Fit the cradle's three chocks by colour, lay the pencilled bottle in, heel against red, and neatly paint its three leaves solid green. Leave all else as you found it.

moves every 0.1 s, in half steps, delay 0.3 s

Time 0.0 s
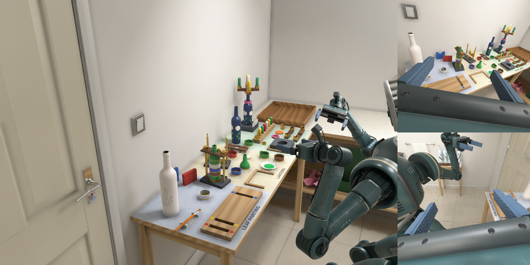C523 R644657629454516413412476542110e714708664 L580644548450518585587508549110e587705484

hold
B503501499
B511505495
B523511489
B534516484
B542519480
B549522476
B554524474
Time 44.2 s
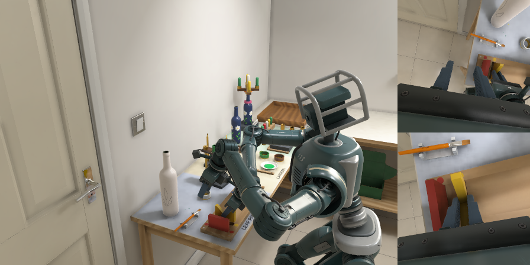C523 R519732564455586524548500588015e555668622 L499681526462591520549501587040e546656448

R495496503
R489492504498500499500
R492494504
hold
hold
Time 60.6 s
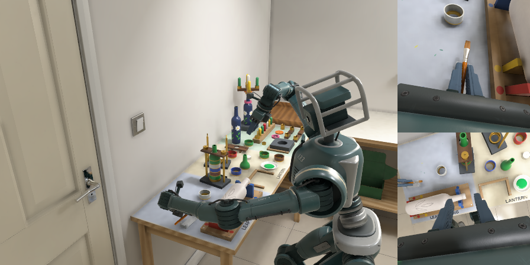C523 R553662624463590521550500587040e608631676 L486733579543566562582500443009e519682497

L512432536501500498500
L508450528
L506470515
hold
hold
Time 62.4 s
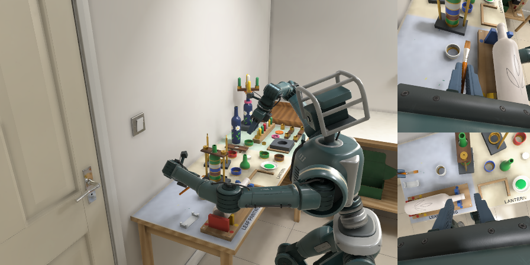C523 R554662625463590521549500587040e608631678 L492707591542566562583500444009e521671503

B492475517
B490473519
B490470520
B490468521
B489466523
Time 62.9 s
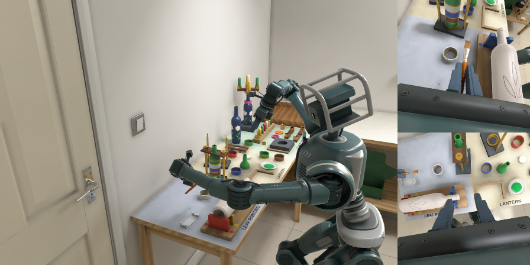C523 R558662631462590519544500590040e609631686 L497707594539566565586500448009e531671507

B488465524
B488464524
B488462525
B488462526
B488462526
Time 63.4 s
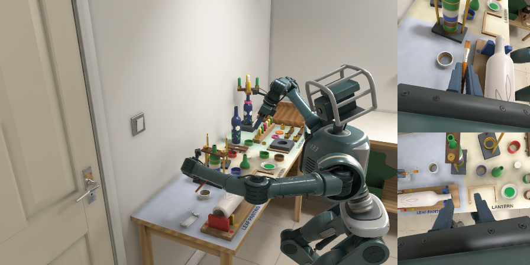C523 R563662641460590515536500593040e609631700 L506707598533566568590500456009e547671515

B488462525
B487462525
B488462525
B488463525
B489465524
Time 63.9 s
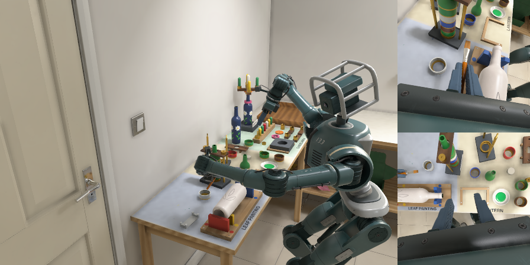C523 R567662652459590511527500596040e608631716 L515707605526566571594500465009e564671525

B489467523
B489468521
B490470520
B491473518
L500502500 B492476517
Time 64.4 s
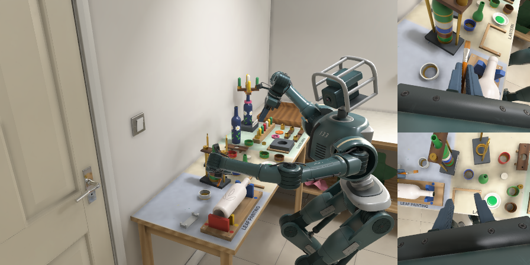C523 R571662664458590507517500598040e605631731 L523707611520566573597500474009e579671537

B493478515
B494481513
B494484510
B495487509
B497490507
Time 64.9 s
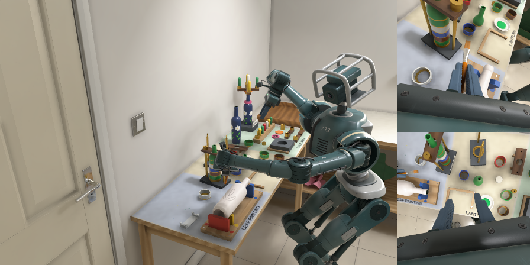C523 R573662672458590504510500599040e602631741 L528707617514566574598500481009e590671546

B498493504
hold
hold
hold
hold
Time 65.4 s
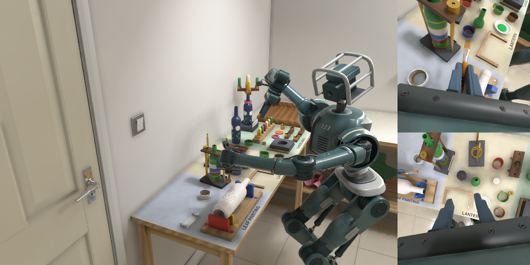C523 R573662676458590503507500600040e600631746 L531707619512566574599500484009e594671551

hold
L515504513497498500500
L533510530493496499500
L550516546487492500500
L564522561484490497500
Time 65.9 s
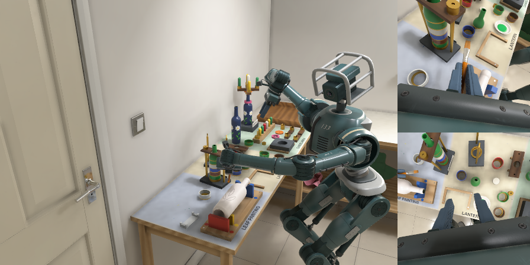C523 R573662676457590503507500600040e601631746 L531707619512566574599500484009e594671551

L572524567483490496500
L575524567483490499500
L576524568483488499500e498458512
L575524570483488499500e491448529
L575524570483490499500
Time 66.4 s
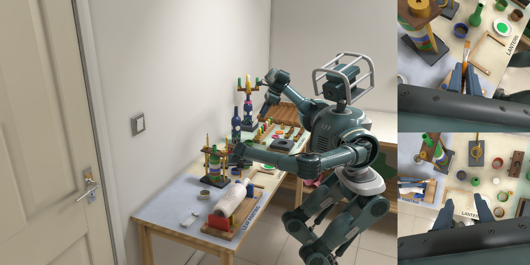C523 R573662676457590503507500600040e601631746 L546713633508574566600497491009e597666546

L576524568483488499500
L576522568483486499500
L576522571483488499500
L575524570484488500500
L576524568484486500500e505432616
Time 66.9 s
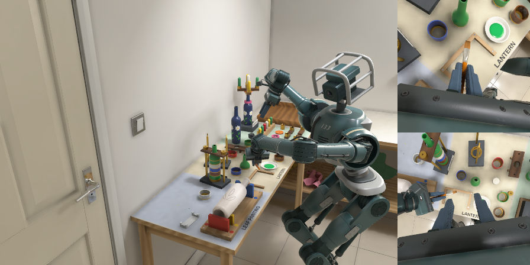C523 R573662676458590503507500600040e600631746 L566719652501585553600496503009e595653556

L576522568484486500500
L570524563486488501500
L551528545490492500500
L529528524494494501500
L511516509
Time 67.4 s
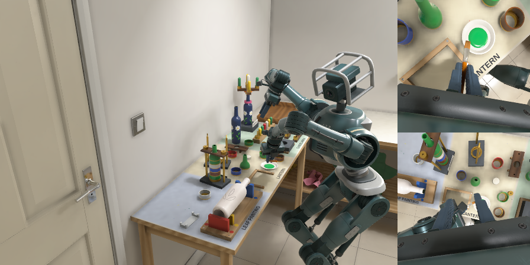C523 R573662676457590503507500600040e600631746 L587726671495592539599499516009e595635585

L503504503
hold
hold
L493516502
L489532504
L492536504e484530507
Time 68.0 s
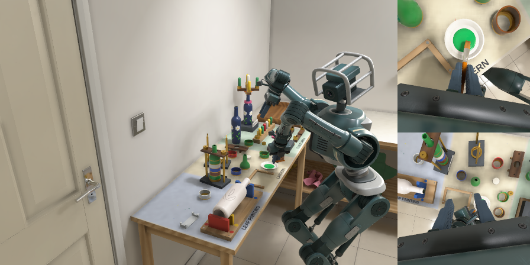C523 R573662676457590503507500600040e601631746 L595732677493594534598501520009e597632600

L496530502500502500500e481536498
L496518499
L498502499
L498482499498498499500
L494464492
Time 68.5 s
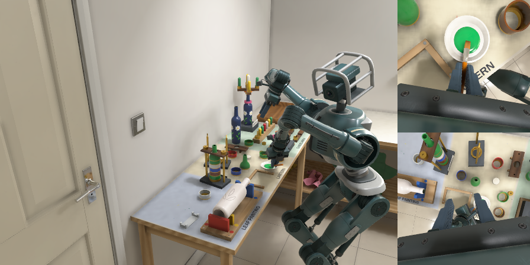C523 R573662676457590503507500600040e601631747 L593738678493594534598500520009e594638601

L480454465498494499500
L464454437497488497500
L456458422497486497500
L452462417497484497500
L452464417495484496500
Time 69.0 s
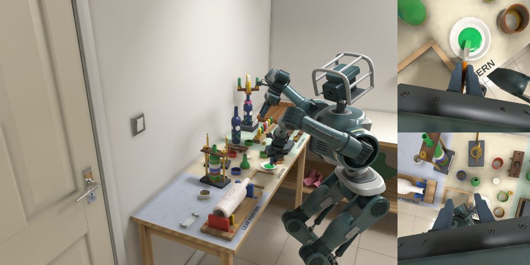C523 R573662676457590503507500600040e601631746 L591732674493594533598500522009e594636595

L451464415495484496500
L451464415497484497500
L452464417497484497500e527492429
L451462415496484499500e529492436
L451462415496484499500e530498442
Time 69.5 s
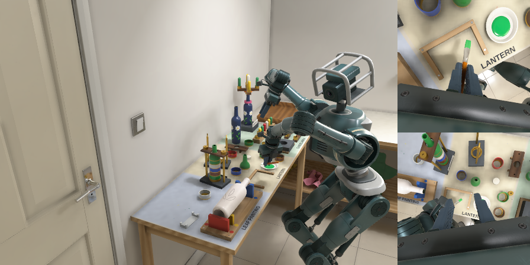C523 R573662676457590503507500600040e601631746 L578721652491595529593497536009e598634571

L451464415497484497500e530502445
L452466414497482497500e529502452
L453468415496480499500e527500460
L453470415494476498500e525500466
L454474411495470496500e523500472
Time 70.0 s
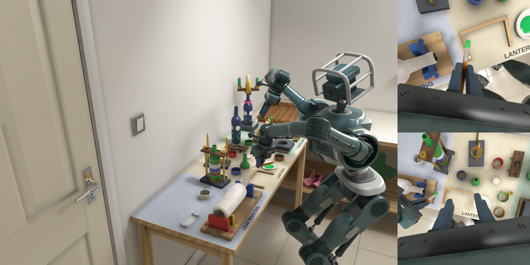C523 R573662676457590503507500600040e601631747 L565711628489596525586497550009e606633552

L454478408496466499500e523498475
L457484408494460501500e519496480
L459490412494458498500e514506480
L468492429496464499500e507514482
L478496451497474500500e504512485
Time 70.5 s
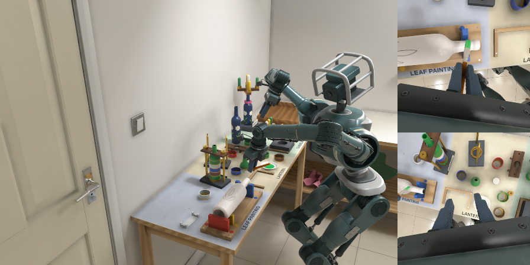C523 R573662676457590503507500600040e601631746 L552703603486597518571497571009e614633543

L489498475497488500500
L496500492
hold
hold
L488500490495496493500
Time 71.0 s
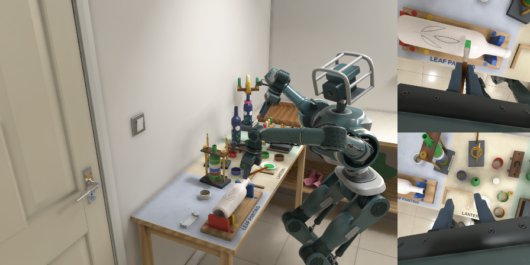C523 R573662676457590503507500600040e600631746 L545701587482598510548500588009e616635539

L472500474491494485500
L455500460486490476500
L445500450480488471500
L445502450477488471500
L453506453480490473500e434550577
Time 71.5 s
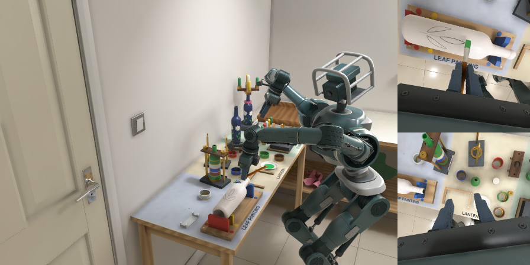C523 R573662676457590503507500600040e601631747 L541701584487599506546500589009e612636542

L474514468487494484500e459544544
L496520483494498495500e488520508
L506516492
L505512497
L501508498
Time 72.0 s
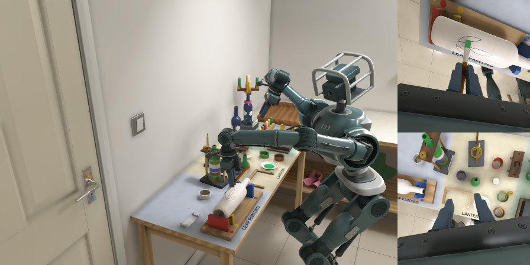C523 R573662676458590503507500600040e601631746 L529702572512599490538505592009e596645559

hold
hold
L499502494501498496500
L499500492501498493500
L500500500498500496500
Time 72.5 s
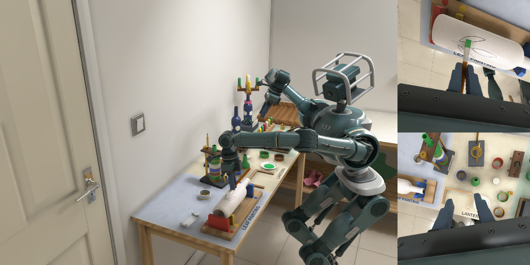C523 R574662676457590503507500600040e601631746 L530704571511599489538506592009e596646558

L501502508
L502504520497502500500
L502506525496502502500
L505506525497502500500
L507506524498502499500
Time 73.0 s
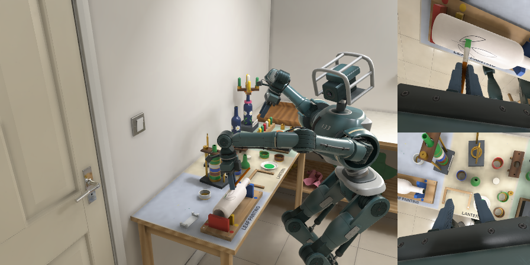C523 R573662676457590503507500600040e601631746 L530704571514598489538505592009e595646560

L505504522497502497500
L503502518497500495500
L499502504
L495502491500500497500
L494502479500500500500
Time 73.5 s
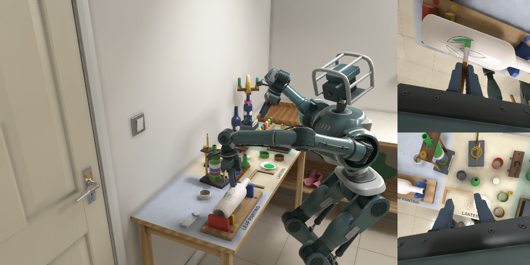C523 R573662676457590503507500600040e601631746 L531705578513598485539509592009e595645562

L493502476502500504500
L495500475
L498496475503498500500
L499496476
L503496477504498498500
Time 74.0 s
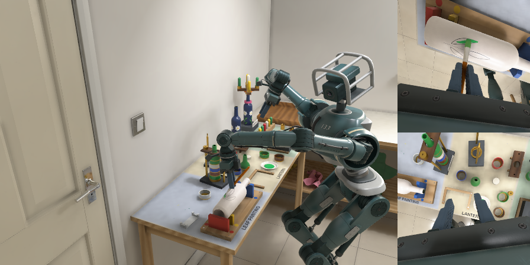C523 R573662676457590503507500600040e601631746 L529706575513598486539508592009e594646562

L505496478504498498500
L505498481503498497500
L507500495
L507502511
L506502518
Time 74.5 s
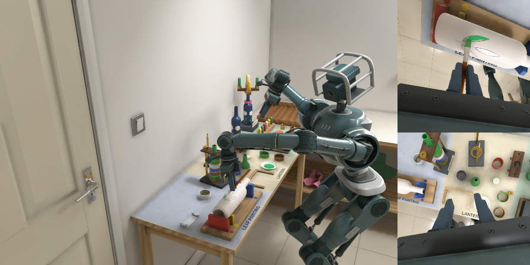C523 R573662676457590503507500600040e601631746 L530704568514599490538504592009e596647558

L503502521497502500500
L502504523
L504504524497502500500
L502506523
L502506523497502500500
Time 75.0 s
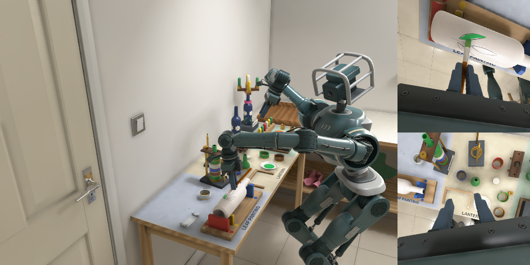C523 R573662676457590503507500600040e601631746 L531704572514598489538505592009e596646558

L503506518
L501504514
L498500509
L496496505500500500500
L492486504
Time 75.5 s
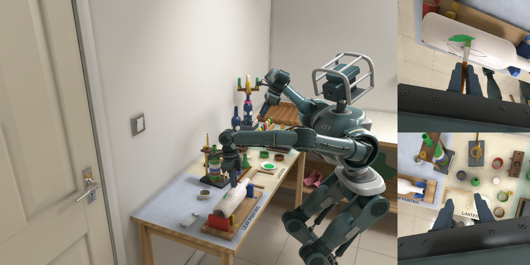C523 R573662676457590503507500600040e601631746 L531705577513598486539508592009e596645560

L488478505
L491486505
hold
hold
hold
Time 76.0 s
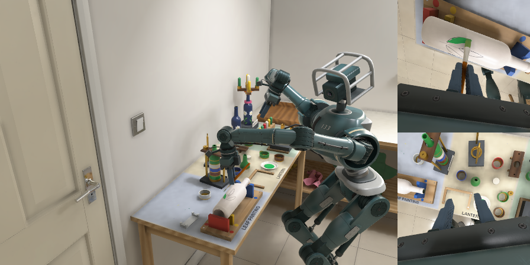C523 R573662676457590503507500600040e601631746 L529702579513598486539508592009e594645563

L510482503
L522462508e518466491
L537442515500502500500
L552434525503504500500
L567456542506508499500
L575488557507514501500
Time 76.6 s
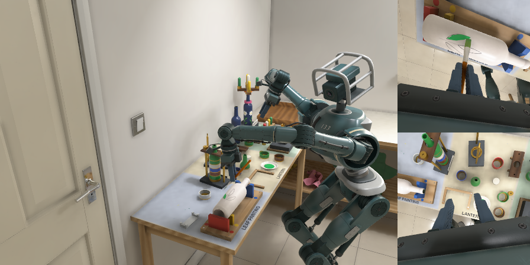C523 R573662676457590503507500600040e601631746 L531698580513598486539508592009e596642563

L574516564510518500500
L572534567510518500500
L569544567510518500500e513496485
L566548568510518500500e508498491
L566548568512518502500e502502494
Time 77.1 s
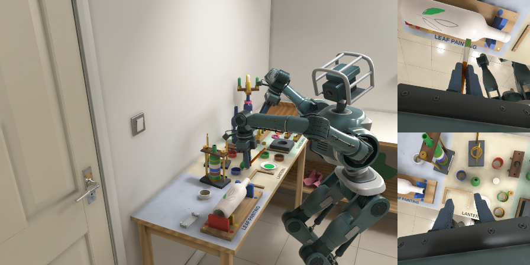C523 R573662676457590503507500600040e600631747 L550691592510599490548504588009e606632554

L566548565510518503500
L566548565510520503500
L565546566509520502500
L561546571510520503500
L554546576512522505500
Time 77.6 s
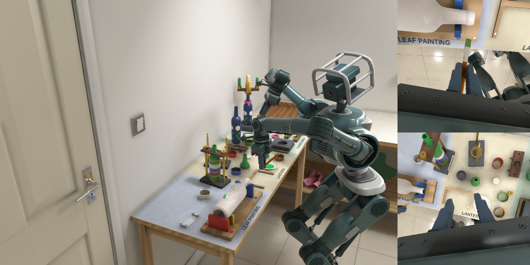C523 R573662676458590503507500600040e600631746 L568704610507600497563498578009e607632552

L549544582511524506500
L541540586511524506500
L533540592512526507500e470510568
L525538596512528507500e470512574
L518536598514528509500
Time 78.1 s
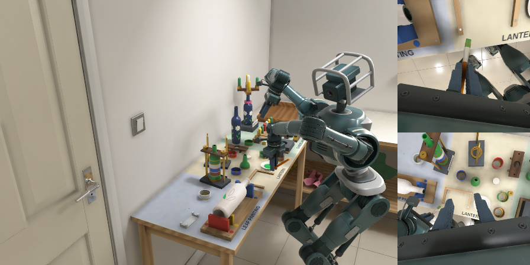C523 R573662676457590503507500600040e601631746 L584717631503600505578494562009e601634560

L511532600512528510500
L508532600511530512500
L509532599511528512500
L508534584511524512500
L503536565508518509500
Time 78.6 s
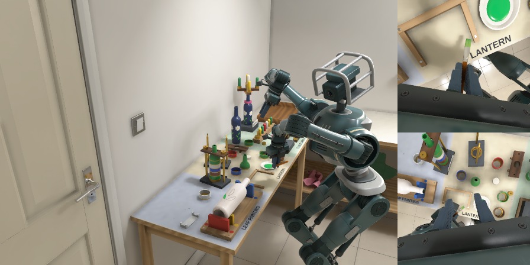C523 R573662676457590503507500600040e600631746 L591727657499599516592495539009e593639581

L499536536506510505500
L498530512
L497516500
hold
L500504497497500500500
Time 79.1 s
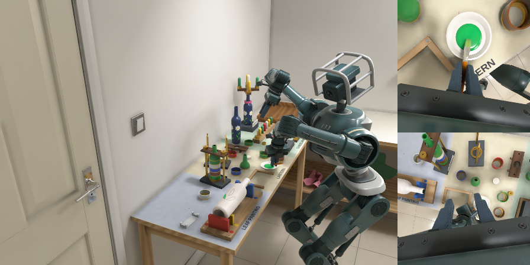C523 R573662676457590503507500600040e600631746 L593737677495597525598500519009e590647598

hold
L500500497
L500482497
L496462489498498499500
L486456457498494499500e508466452
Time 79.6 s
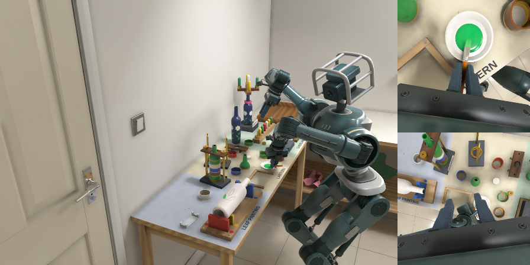C523 R573662676457590503507500600040e600631746 L593739678494596526598501519009e590648598

L476460423497488497500
L471464406497486497500
L471468401497484497500
L471470401494484498500
L469470402494484498500
